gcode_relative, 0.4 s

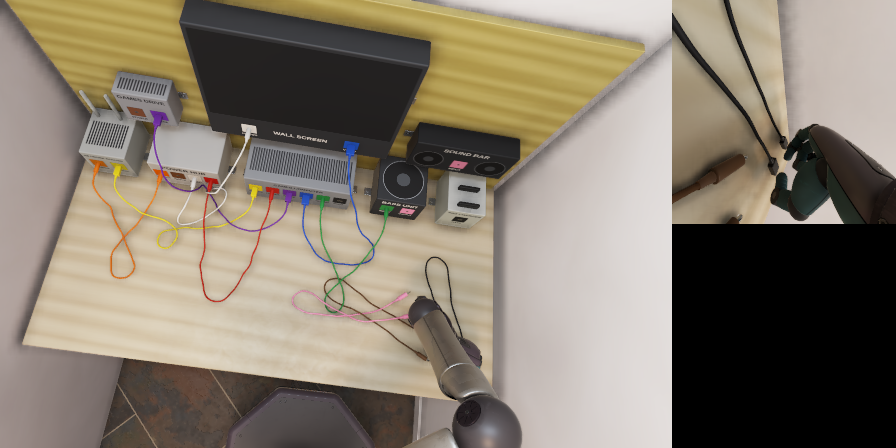R 354 -344 18, -69 -14 -71, 20 -98 0, 9, tips 17 30 107, 18 65 108, 6 44 74, -10 40 66, -22 39 59. Base. Camera 313 88 1158, 33 -7 -94, 11 -99 11

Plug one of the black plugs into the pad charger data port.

G91 G1 X0.1 Y0.4 Z-13.8 A0.1 B0.8 C-0.2 S9.6
